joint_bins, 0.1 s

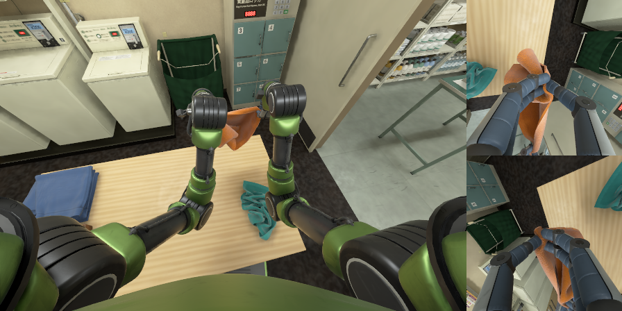R joints -14 26 132 -9 -93 -170, 597 -107 1226, 41 9 -91, -91 1 -41, 0, tips 0 -12 145, 12 3 146, -12 4 146. L joints -28 25 134 -40 -99 -163, 552 100 1226, 41 9 -91, 86 28 42, 0, tips 0 10 145, 12 0 146, -12 -5 147. Torso joints 679. Base. Head 0 57. Camera 109 4 1671, 54 0 -84, 0 -100 0

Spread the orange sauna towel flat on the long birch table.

128 128 128 128 128 128 0 128 128 128 128 128 128 128 128 128 128 128 128 128 128 128 0 128 128 128 128 128 128 128 128 128 128 128 128 128 128 128
